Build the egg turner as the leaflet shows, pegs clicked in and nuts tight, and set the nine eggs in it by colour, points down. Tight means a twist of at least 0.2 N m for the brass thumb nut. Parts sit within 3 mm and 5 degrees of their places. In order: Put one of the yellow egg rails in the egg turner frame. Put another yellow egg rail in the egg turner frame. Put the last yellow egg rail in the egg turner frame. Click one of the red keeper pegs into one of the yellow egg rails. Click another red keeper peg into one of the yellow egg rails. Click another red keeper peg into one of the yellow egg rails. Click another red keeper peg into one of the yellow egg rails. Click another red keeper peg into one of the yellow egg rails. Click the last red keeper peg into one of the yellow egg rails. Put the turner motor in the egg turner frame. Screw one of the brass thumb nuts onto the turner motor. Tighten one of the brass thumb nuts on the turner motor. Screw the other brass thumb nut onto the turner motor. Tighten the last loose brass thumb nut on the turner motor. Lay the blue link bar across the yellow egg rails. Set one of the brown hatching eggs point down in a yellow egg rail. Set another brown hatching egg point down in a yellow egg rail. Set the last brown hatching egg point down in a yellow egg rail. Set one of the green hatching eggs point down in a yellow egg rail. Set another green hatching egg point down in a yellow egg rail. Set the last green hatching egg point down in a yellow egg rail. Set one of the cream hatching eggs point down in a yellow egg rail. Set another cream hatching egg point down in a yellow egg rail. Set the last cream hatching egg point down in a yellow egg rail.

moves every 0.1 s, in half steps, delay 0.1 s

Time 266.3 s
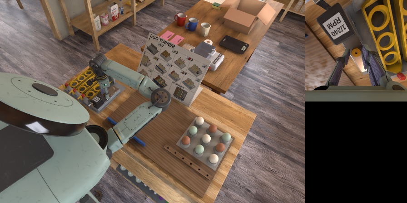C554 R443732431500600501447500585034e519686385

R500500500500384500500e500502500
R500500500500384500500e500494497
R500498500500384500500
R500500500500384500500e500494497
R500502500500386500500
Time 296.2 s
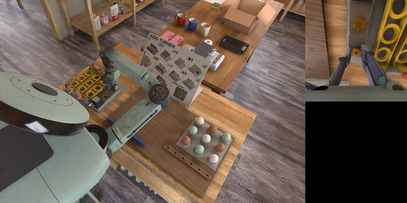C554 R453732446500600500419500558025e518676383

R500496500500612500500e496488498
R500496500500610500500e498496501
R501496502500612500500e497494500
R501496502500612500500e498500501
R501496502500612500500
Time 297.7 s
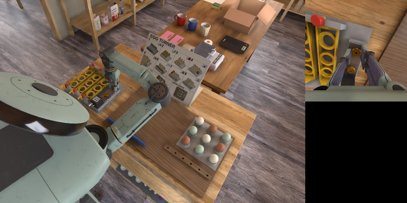C554 R453732446500600500589500454025e517672382

R501496502500610500500e497494500
R501496502500612500500e500504503
R501496502500610500500
R501496502500614500500e495480496
R501496502500604500500
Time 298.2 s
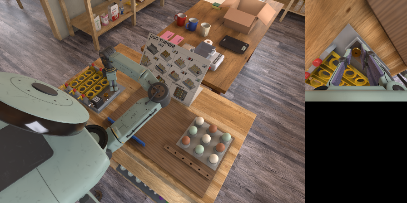C554 R453732446500600500509500400025e517672382

R501496502500568500500
R501496502500526500500
hold
hold
R500500500500500500500
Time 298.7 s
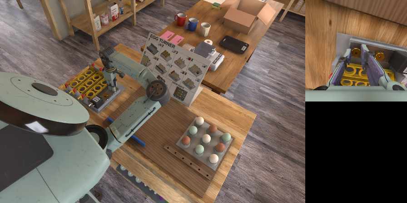C554 R453732446500600500460500408025e516668381

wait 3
R500496500500480500514
R501496502500458500509
R501496502500426500500
R500500500500400500500
R500502500500388500500
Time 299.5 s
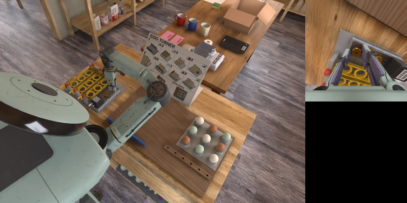C554 R453731446500600500488500401035e517671381

R499502498500386500500
R500500500500384500500e507536510
R500500500500384500500
R500500500500384500500
R499500498502382499500
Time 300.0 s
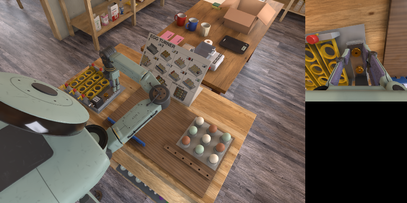C554 R453732446499600500578500438034e518679384

R500500500502382499500
R500500500500384500500e501532509
R500500500500384500500
R500500500500384500500e498500501
R500500500499384498500
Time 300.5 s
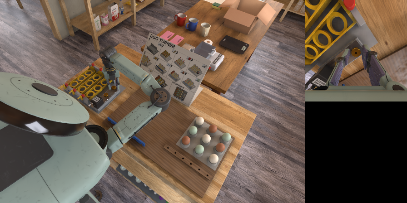C554 R453732446499600501593500537034e519686385

R500500500499386498500
R500502500500384500500e500496500
R500502500500382500500e501484494
R500498500500384500500
R500498500500386500500e500508503
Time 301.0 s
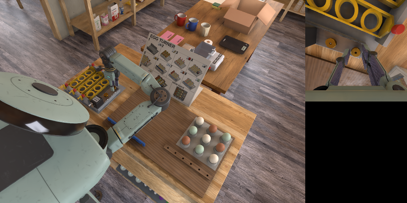C554 R453732446500600500514500599034e519685385

R500500500498384501500e500492497
R500500500500384500500
R500500500500382500500
R500502500500382500500e501502502
R500500500500384500500e499488498
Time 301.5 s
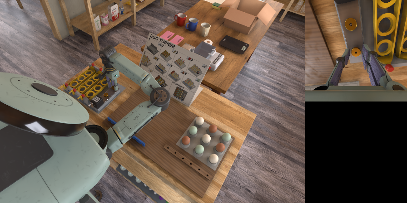C554 R453732446500600500422500563034e519686386

R500498500500384500500
R500500500500382500500
R500502500500390500500
R500500500500430500500
R500500500500474500487
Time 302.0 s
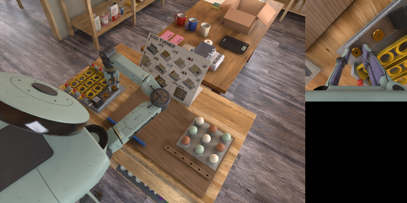C554 R453732446500600500406500466034e519688386

R502500499500502500500
R502500499500512500500
R500500500500516500500
R500498500500516500500
R500498500500516500500
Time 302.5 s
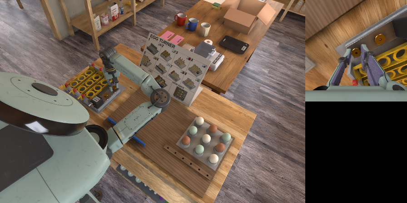C554 R453732446500600500408500461026e519688386

R500498500500518500494
R500498500500526500500
R501500502500534500500
R501500502500536500500
R501500502500538500500
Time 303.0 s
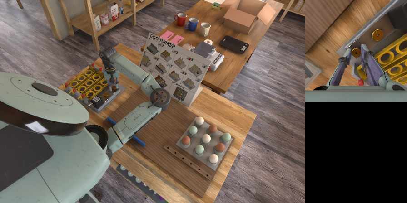C554 R453732446500600500402500481025e519687386

R501500502500540500500
R501500502500544500500
R501500502502570499500
R501500502500598497500
R501500502500614500500
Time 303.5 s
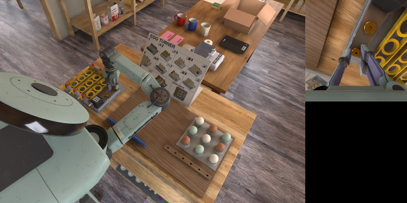C554 R453732446500600500403500523025e519684385

R501500502500616500500
R501500502500618500500
R501500502502618499500
R501500502500614497500
R501500502499616498500
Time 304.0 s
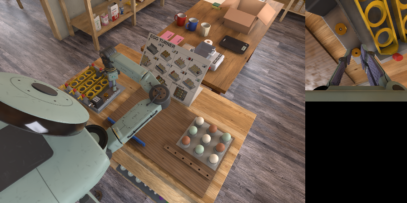C554 R453732446499600500470500595025e518677383

R501500502500618500500e496482495
R501500502500616500500e500496497
R501500502500616500500e499496498
R503500500500618500500e503504500
R503500500500616500500
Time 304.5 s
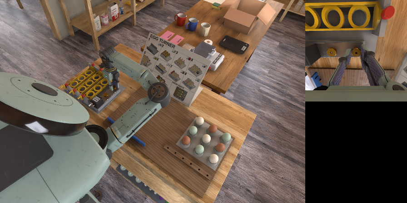C554 R453732446499600500567501574025e517673382

R503500500500616500500e500500500
R503500500499616498500e501504502
R503500500499614498500e498500501
R503500500500618500500e501504502
R503500500502616499500
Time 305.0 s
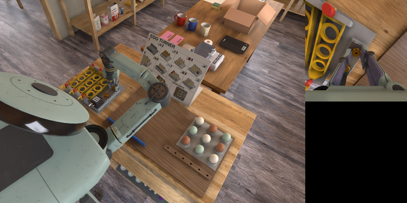C554 R453732446499600500598501480025e517673382

R503500500499618498500e498498501
R503500500499616498500e500504503
R503500500500614500500
R502500499500616500500e500502503
R502500499499618498500e500502503
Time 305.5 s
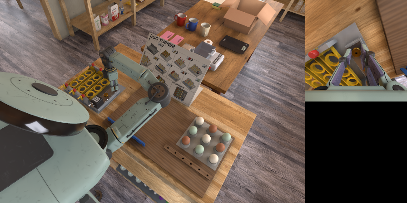C554 R453732446500600500533501405025e517672382

R502500499499610498500
R502500499500570500500
hold
hold
hold
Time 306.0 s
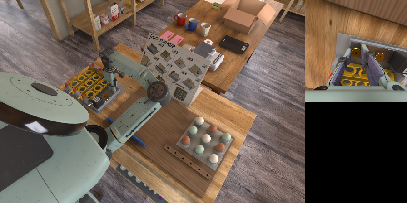C554 R453732446500600500461500408025e517670381

R500500500499482498515
R500500500499458498509
R500500500500426500500
R500500500500400500500
R500500500500388500500e509538508
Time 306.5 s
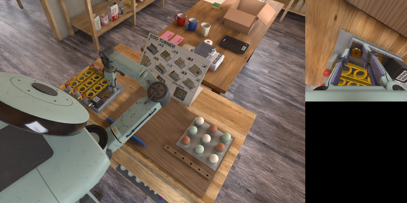C554 R453732446500600500489500401034e517672382

R498500501500386500500
R500502500500386500500
R500500500500384500500
R500500500500384500500
R500500500500384500500
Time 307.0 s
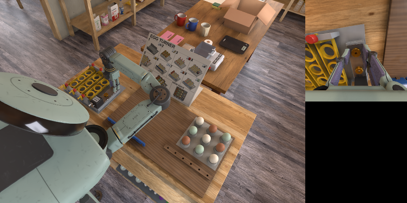C554 R453732446500600501579500439034e519681384

R500502500500386500500e501530509
R500500500500384500500
R500500500500382500500e498498501
R500500500499382498500
R500500500500384500500
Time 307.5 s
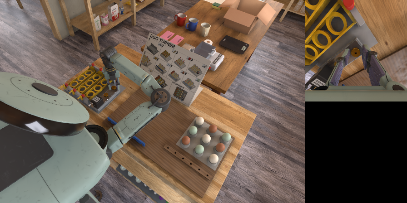C554 R453732446499600500593501537034e519686385

R498500501500384500500e500500500
R500500500500382500500e500486497
R500500497500386500500
R500500500500382500500
R500500500500386500500e500494500
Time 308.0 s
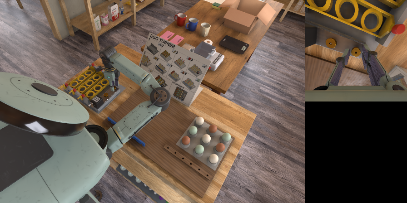C554 R453732446500600500514500599034e519685385

R500500500500384500500
R502500499500382500500
R500500500500384500500e498496501
R500500500500384500500e498482497
R500500500500386500500
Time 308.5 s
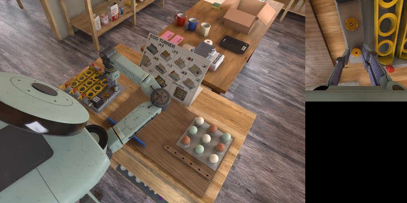C554 R453732446500600500422500562034e519686385

R500500500500384500500
R500500500500384500500
R500500500500394500487
R498500501500448500500
R500500500500512500500e499486498
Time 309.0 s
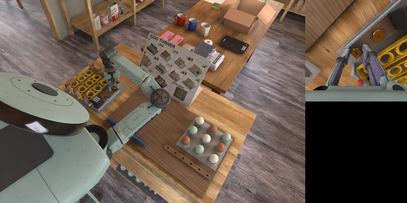C554 R453732446500600500406500467033e519689386

R500500500499568498500e499450488
R501500502499594498500
R501500502500582500500
R501500502502558499494
R500500500502542499500
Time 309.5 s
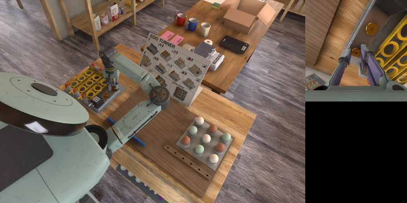C554 R453732446500600499401500513026e518681385

R501500502500540500500
R501500502500538500500
R501500502500544500500
R501500502502570499500
R501500502502598499500e499486496
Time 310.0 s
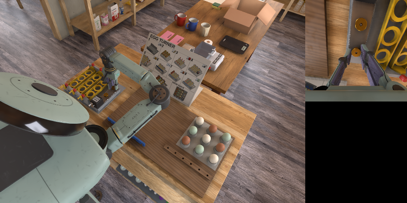C554 R453732446500600499413500549025e518679384

R501500502500614500500
R501500502500616500500
R501500502500618500500
R501500502500618497500e495478494
R501500502499616498500e500500500
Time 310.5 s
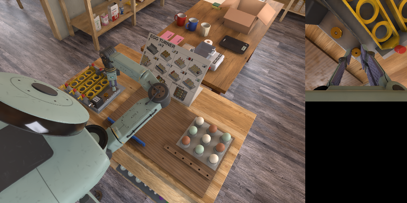C554 R453732446499600500490500600025e517673382

R501500502500618500500e501506502
R501500502500616500500e502500499
R501500502500616500500e503506500
R501500502502618499500
R501500502502616499500e500500500
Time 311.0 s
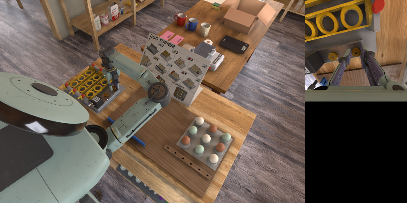C554 R453732446499600500581501559025e517673382

R501500502500616500500e501504502
R501500502500618500500e500502500
R501500502500618500500e501504502
R503500500500616500500
R503500500500616500500e500500500
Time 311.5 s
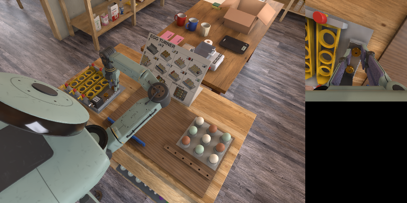C554 R453732446499600500592501460025e517673382

R503502500499616498500e500504503
R501502502499618498500
R501502502499616498500e498498501
R503502500500618497500e501502502
R503502500500610500500
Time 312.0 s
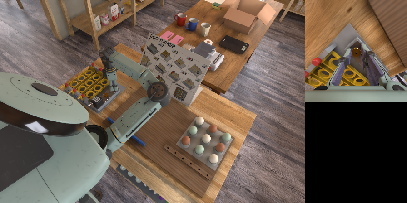C554 R453732446500600500512500401025e517672382

R503502500500572500500
hold
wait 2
R500500500500500500500
hold
hold
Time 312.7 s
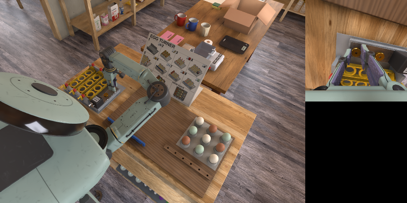C554 R453732446500600500460500408025e517671381

hold
R501498502500480500515
R503500500500458500509
R503500500500426500500
R500502500500400500500
R497502500500386500500
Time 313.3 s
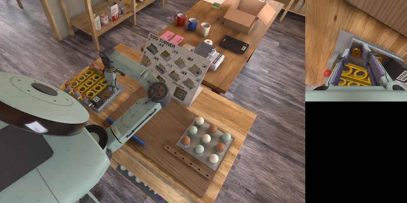C554 R453732446500600500488500401035e517673382

R497502500500384500500e505536511
R500500500500386500500
R500500500500386500500
R500500500500384500500
R500500500502382499500
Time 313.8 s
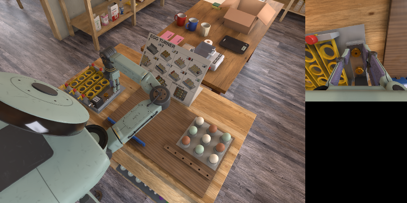C554 R453732446500600500578500438034e519681384

R500500500500382500500
R499500498500384500500
R500500500500384500500e502502499
R500500500500384500500
R500500500500382500500
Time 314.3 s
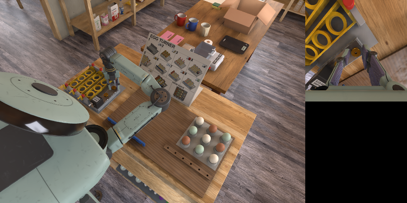C554 R453732446499600500593500537034e519685385

R498500501500384500500e501510504
R500502500500384500500e499488498
R500500500500384500500
R502500499500382500500
R500500500500384500500e500500500
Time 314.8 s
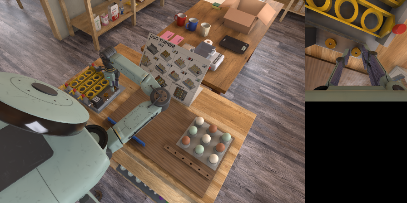C554 R453732446500600500515500599034e519686385

R500500500500386500500e499486498
R500500500500384500500
R500500500500382500500e500506503
R500500500500384500500e499490498
R500500500500384500500
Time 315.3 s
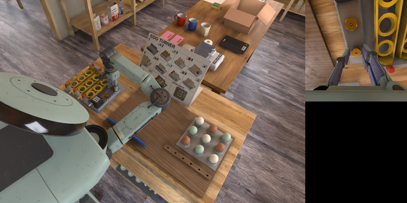C554 R453732446500600500422500562034e519686386

R500500500500384500500
R500500500500384500500
R500500500500394500487
R500500500500436500500
R500500500500484500500
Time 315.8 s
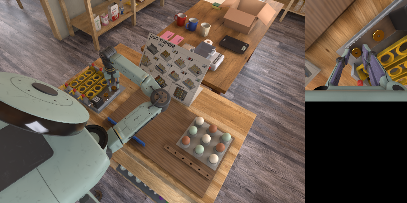C554 R453732446500600500406500466034e519689386

R500500500500510500500
R500500500500516500500
R500500500500516500500
R500500500500518500494
R500500500500526500500
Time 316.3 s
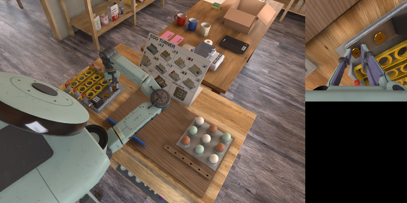C554 R453732446500600500406500466026e519689386

R500500500500534500500
R500500500500538500500
R500500500500538500500
R500500500500538500500
R500500500500544500500
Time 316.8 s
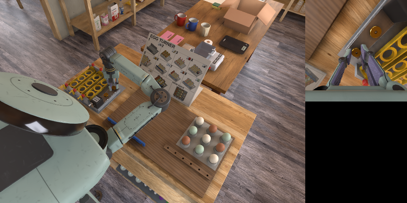C554 R453732446500600500400500494025e519687386

R501500502500568500500
R501500502499598498500
R501500502499614498500
R501500502502614499500
R501500502502616499500
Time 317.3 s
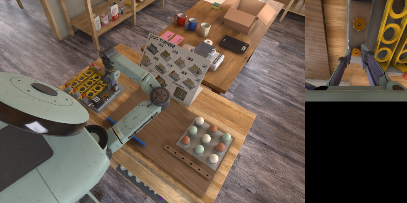C554 R453732446500600499419500559025e519683385

R501500502502616499500
R501500502500616500500
R501500502500614500500
R501500502500616500500
R501500502499618498500e498488497
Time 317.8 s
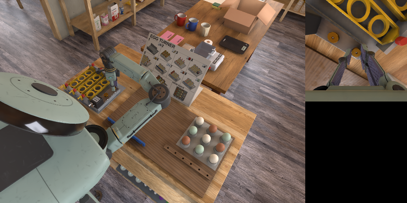C554 R453732446499600500510500600025e518675382

R501500502499618498500e498496501
R501500502500616500500e499494498
R501500502502618499500e502502499
R503500500500618500500
R503500500500616500500e501506502
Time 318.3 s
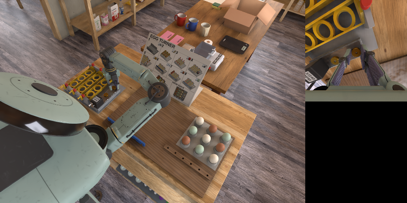C554 R453732446499600500591500541025e517673382

R503500500499614498500e501502502
R503500500499616498500e498496501
R503500500499618498500e500500500
R503500500500616497500
R503500500500616497500e498498501
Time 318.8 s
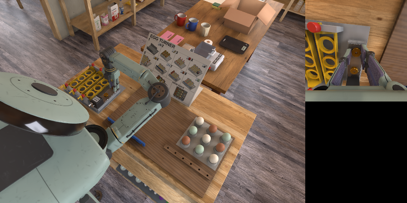C554 R453732446499600500582501442025e517673382

R503502500499618498500e501504502
R503502500500616500500
R503502500500618500500
R502502499500610500500e490468493
R502502499499570498500
